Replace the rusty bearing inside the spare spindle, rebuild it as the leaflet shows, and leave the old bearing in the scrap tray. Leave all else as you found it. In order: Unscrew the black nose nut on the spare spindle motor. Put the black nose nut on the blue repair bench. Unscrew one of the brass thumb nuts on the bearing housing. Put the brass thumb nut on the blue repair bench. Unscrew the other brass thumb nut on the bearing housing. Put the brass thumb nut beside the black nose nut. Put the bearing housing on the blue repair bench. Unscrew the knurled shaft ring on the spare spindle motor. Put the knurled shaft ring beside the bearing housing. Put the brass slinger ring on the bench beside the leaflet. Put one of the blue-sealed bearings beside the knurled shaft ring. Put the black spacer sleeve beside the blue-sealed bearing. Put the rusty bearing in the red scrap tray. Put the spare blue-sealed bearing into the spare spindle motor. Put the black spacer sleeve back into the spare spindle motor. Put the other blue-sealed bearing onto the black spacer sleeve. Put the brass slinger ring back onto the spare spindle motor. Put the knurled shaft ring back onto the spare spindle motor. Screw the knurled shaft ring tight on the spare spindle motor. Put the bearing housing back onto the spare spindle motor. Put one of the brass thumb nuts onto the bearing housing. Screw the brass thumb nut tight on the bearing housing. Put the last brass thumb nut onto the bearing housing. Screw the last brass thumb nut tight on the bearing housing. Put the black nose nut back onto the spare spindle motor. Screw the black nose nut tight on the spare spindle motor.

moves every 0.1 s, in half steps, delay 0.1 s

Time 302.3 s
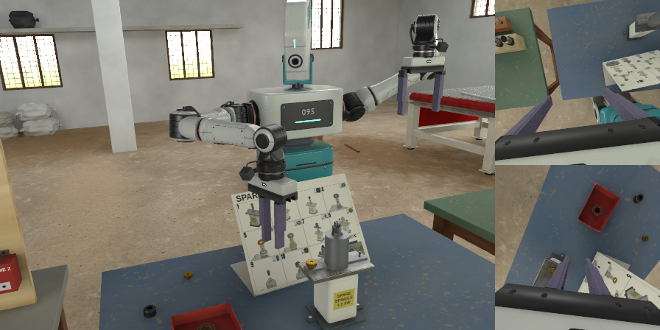C517 R508620472501600499428501569038e448552523 L639557568500600500406500466128e669524627

R394536555501428502500
R400540560503428501500
R403542563503428501500
R406546566501428502500
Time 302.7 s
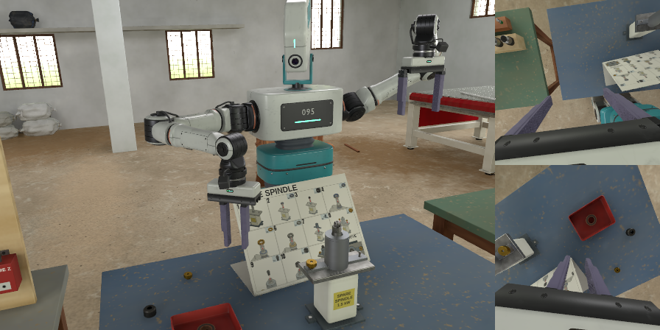C517 R486628484500600499402500521038e429557539 L639557568500600500406500466128e669524627

R410550571500428500500
R415554574502428499500
R420556574503428501500
R425562572501428502500
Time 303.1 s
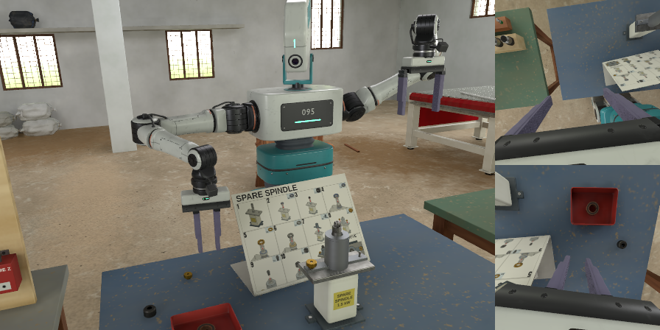C517 R466639500500600499406500467038e416560559 L639557568500600500406500466128e669524627

R430568573501428502500
R442570566502432499500e479504569 Le501500502
R457568553502442499500
R474560534500456500500
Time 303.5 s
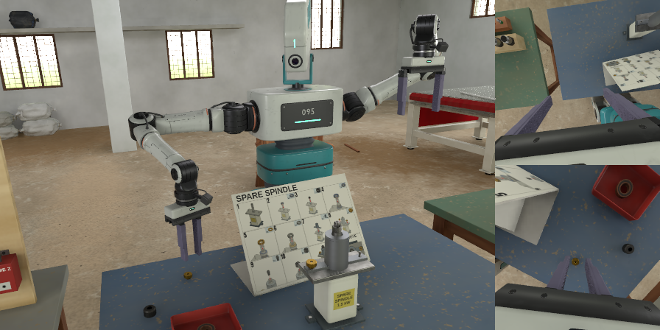C517 R453654515500600500435500424038e411561573 L639557568500600500406500466128e669523627

R486546520501468502500
R494528506500482500500
hold
hold
